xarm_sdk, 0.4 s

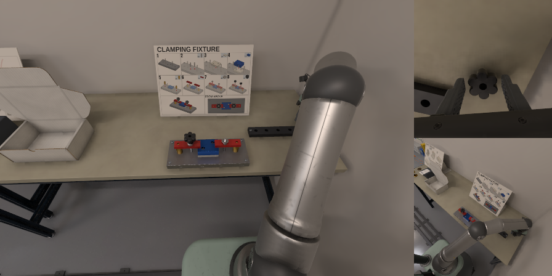R 578 -304 30, 0 0 -100, 37 -93 0, 52. Camera 11 147 547, 66 -2 -75, -4 -100 0
arm.set_servo_cartesian([578.4, -303.7, 30.3, 179.9, 0.0, 21.7])
arm.set_gripper_position(401)

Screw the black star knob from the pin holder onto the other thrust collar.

arm.set_servo_cartesian([577.9, -303.7, 26.2, 179.9, -0.1, 21.9])
